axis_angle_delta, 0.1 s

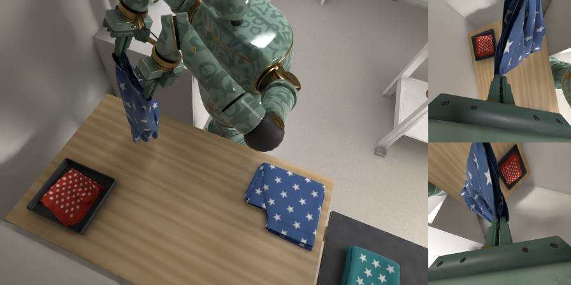R 434 -66 552, 38 -22 -90, 92 9 37, 5. L 434 81 514, 38 -22 -90, -93 -10 -36, 3. Base. Camera 606 563 1090, -34 -38 -86, -80 60 5

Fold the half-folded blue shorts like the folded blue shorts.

right position: 0.0 0.0 0.1; rotation: -0.86 0.39 0.33 0.1; gripper: 0.0
left position: 0.0 0.0 0.0; gripper: 0.5
